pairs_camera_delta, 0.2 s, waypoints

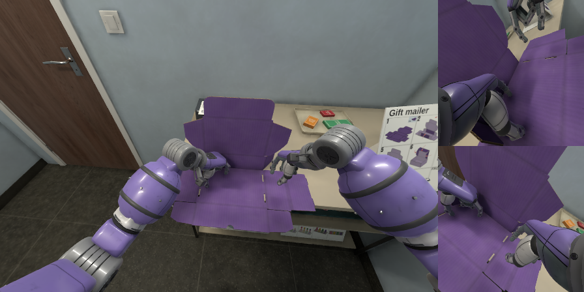R 186 106 524, -12 84 53, -9 -54 84, 9, tips 16 43 123, 22 93 125, 5 41 64, -10 38 59. L -10 114 619, 0 69 72, -76 47 -45, 46, tips 17 -4 124, 20 -90 125, 5 -40 64, -10 -38 59. Base. Camera 1359, 0 -70 -71

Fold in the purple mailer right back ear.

R: position x=-19 y=+9 z=-9 rotation rx=-1.0 ry=+3.1 rz=+0.4 thumb thumb_x=+0 thumb_y=+0 thumb_z=+0 index index_x=+0 index_y=+0 index_z=+0 middle middle_x=+0 middle_y=+0 middle_z=+0 ring ring_x=+0 ring_y=-1 ring_z=+0 | L: position x=-2 y=+12 z=+6 rotation rx=-0.5 ry=-0.1 rz=+0.0 grip=-3 thumb thumb_x=+4 thumb_y=-1 thumb_z=+0 index index_x=+1 index_y=+5 index_z=+0 middle middle_x=+0 middle_y=+0 middle_z=+0 ring ring_x=+0 ring_y=+0 ring_z=+0 | base forward=+0 left=+0 turn_left=+0.0
